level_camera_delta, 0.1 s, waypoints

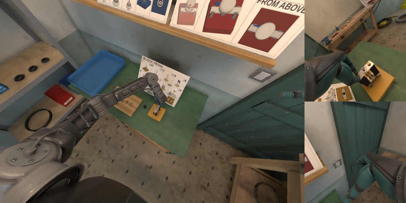R 415 233 134, 0 82 57, 100 0 -1, 96, tips 15 -12 123, 21 106 124, 4 106 125, -13 107 122. L 55 703 325, 1 100 0, -69 0 73, 0, tips 17 -36 124, 16 -57 126, 6 -45 63, -10 -43 56. Base. Head 31 64. Camera 845, 0 90 44, 100 0 0

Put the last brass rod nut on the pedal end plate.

R500500500500499500500 L500501499501539501501t499491497i502509497m500500500r500500500
